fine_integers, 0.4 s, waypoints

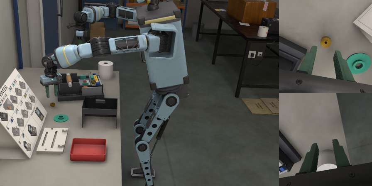R 506 -218 201, 0 0 -100, -5 -100 1, 30. L 619 285 74, 0 0 -100, 87 50 0, 36. Base. Camera 269 2025 959, -8 -90 -44, -100 5 7
50612,-21844,20105,31356,-820,-45,2983,61863,28488,7413,-15742,-27121,-3,3566,0,0,0

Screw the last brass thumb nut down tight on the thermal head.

50604,-21856,20054,31359,-825,-58,2983,61751,28699,5744,-15809,-27129,86,4166,4,3,1
